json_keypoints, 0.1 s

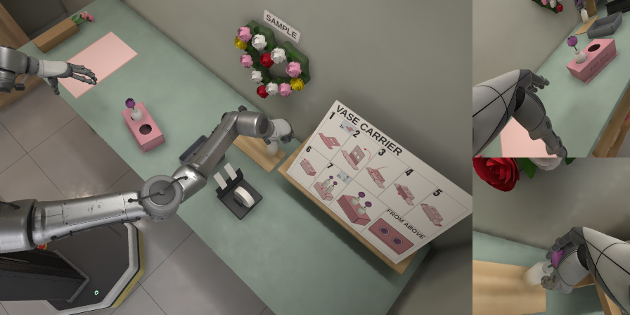R 811 -586 917, 0 0 -100, 85 -52 0, 36, tips 14 24 134, 25 76 135, 6 77 135, -11 77 131. L 547 156 943, 8 -6 -99, -81 57 -10, 104, tips 8 19 130, 26 -127 128, 6 -132 132, -14 -129 126. Base. Camera 298 -764 1930, 33 23 -91, 57 -82 0
{"right": {"points": [811.0, -586.0, 1037.5, 786.7, -571.2, 917.6, 834.6, -600.4, 917.4], "thumb": [14.2, 24.2, 134.1], "index": [25.0, 76.3, 135.4], "middle": [6.1, 76.7, 135.4], "ring": [-11.1, 76.9, 131.2]}, "left": {"points": [536.7, 162.6, 1062.4, 496.3, 190.9, 936.8, 597.0, 120.2, 949.4], "thumb": [7.7, 18.6, 129.8], "index": [26.1, -127.4, 128.2], "middle": [6.0, -131.7, 132.2], "ring": [-13.7, -129.1, 125.7]}, "base": [0.0, 0.0, 0.000]}

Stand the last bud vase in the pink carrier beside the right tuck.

{"right": {"points": [810.8, -586.2, 1035.2, 789.9, -573.5, 915.3, 831.2, -598.8, 915.2], "thumb": [15.1, 27.5, 134.1], "index": [25.0, 71.4, 135.4], "middle": [6.1, 71.7, 135.4], "ring": [-11.1, 71.9, 131.2]}, "left": {"points": [536.5, 162.9, 1062.4, 496.3, 191.0, 936.8, 596.6, 120.5, 949.4], "thumb": [8.1, 18.6, 130.0], "index": [26.2, -129.2, 127.6], "middle": [6.0, -131.5, 132.2], "ring": [-13.9, -128.8, 126.4]}}
